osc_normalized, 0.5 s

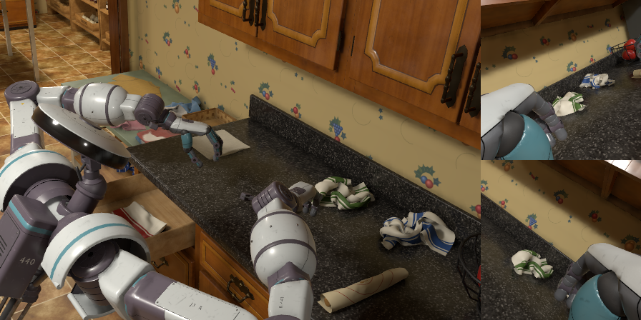R 691 -246 1063, 42 11 -90, 87 22 43, 34, tips 21 30 153, 30 85 155, 6 85 155. L 657 189 1057, 21 -38 -90, -84 40 -37, 35, tips 21 -30 153, 30 -86 154, 6 -86 154. Base. Camera -305 -1171 1957, 55 68 -47, 79 -60 6

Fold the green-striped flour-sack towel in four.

[0.095, 0.042, 0.000, -0.108, -0.049, 0.197, 0.42, 0.000, 0.000, 0.000, 0.000, 0.000, 0.000, 0.000, 0.007, 0.000, 0.000, 0.000, 0.000, 0.000, 0.000, 0.000, 0.40, 0.000, 0.000, 0.000, 0.000, 0.000, 0.000, 0.000, 0.000, 0.000, 0.000, 0.000, 0.000]
